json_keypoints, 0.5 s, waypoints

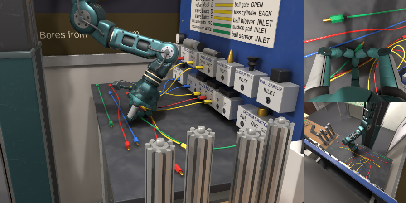R 223 -50 17, -19 49 -85, 66 71 26, 4, tips 0 -12 135, 9 5 133, -8 5 136. Base. Camera 55 -895 375, 25 91 -34, 97 -26 1
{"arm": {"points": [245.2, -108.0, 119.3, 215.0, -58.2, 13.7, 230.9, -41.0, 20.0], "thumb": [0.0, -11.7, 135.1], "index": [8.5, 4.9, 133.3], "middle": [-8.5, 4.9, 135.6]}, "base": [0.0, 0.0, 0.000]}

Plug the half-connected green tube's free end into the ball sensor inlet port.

{"arm": {"points": [243.6, -108.2, 149.5, 215.5, -56.0, 44.8, 228.6, -41.9, 50.2], "thumb": [0.0, -4.9, 132.5], "index": [4.7, 2.4, 131.0], "middle": [-0.6, 0.0, 129.8]}, "base": [0.4, 0.0, 0.001]}
